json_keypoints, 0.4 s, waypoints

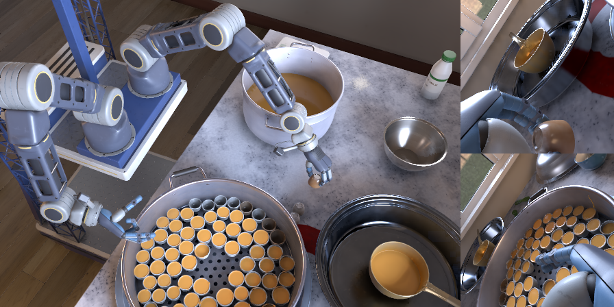R 483 -385 984, 68 73 -4, 61 -60 -51, 81, tips 13 -11 103, 20 89 104, 5 90 105, -9 34 56. L 861 -22 871, 9 -1 -100, -93 35 -9, 27, tips 13 -18 104, 20 -59 106, 5 -57 106, -9 -36 47. Camera 894 -789 1973, -23 55 -80, 93 38 -1
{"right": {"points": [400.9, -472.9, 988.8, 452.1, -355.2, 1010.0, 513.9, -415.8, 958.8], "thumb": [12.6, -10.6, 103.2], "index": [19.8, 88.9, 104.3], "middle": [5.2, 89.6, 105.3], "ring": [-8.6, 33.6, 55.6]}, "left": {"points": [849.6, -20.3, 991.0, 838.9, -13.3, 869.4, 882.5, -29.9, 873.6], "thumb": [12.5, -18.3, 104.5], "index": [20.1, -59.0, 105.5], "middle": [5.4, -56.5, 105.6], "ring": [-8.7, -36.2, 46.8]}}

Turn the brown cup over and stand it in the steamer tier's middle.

{"right": {"points": [500.5, -413.0, 976.2, 533.1, -294.3, 1018.4, 583.4, -321.3, 935.5], "thumb": [12.5, -10.3, 103.3], "index": [19.9, 89.0, 104.3], "middle": [4.8, 89.6, 105.3], "ring": [-8.7, 33.6, 55.5]}, "left": {"points": [857.5, 35.1, 1026.5, 831.5, 3.8, 912.4, 863.2, -3.0, 911.7], "thumb": [13.4, -28.7, 102.4], "index": [19.3, -52.9, 104.1], "middle": [5.3, -52.1, 104.4], "ring": [-8.7, -36.0, 47.0]}}
